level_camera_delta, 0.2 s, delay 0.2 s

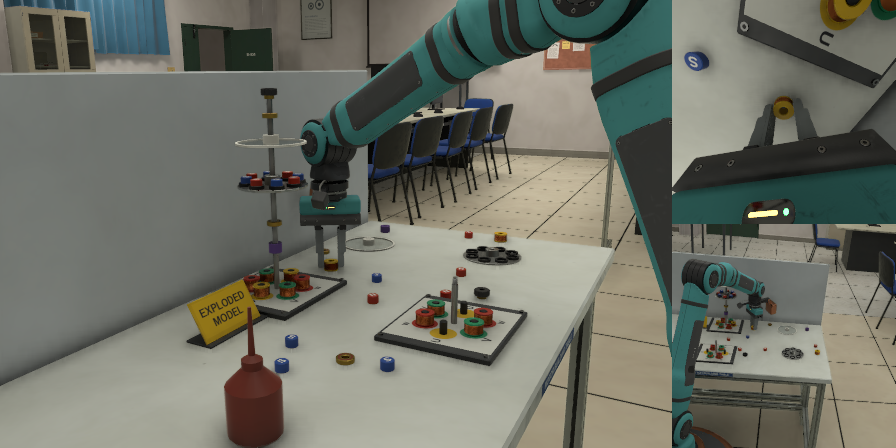R -16 341 1123, 0 100 0, -100 0 -4, 26. Camera 358, 0 23 97, 100 2 0

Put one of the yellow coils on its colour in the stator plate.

R502489498500499500492
